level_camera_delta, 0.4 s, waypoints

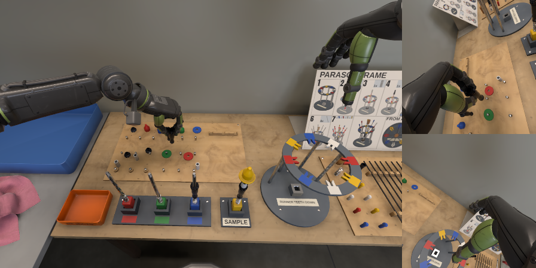R 252 208 322, 0 100 0, 0 0 100, 96, tips 15 -12 123, 21 106 124, 4 106 125, -13 107 122, -28 104 102. L -93 446 402, 0 100 2, -93 1 -38, 6, tips 15 -34 124, 24 -58 126, 6 -51 124, -10 -43 56, -22 -42 51. Base. Head 0 49. Camera 620, 0 75 66, 100 0 0

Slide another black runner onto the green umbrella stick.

R500500500500500500500 L493432423498527499494t503490497i498510496m500500500r500500500l500500500
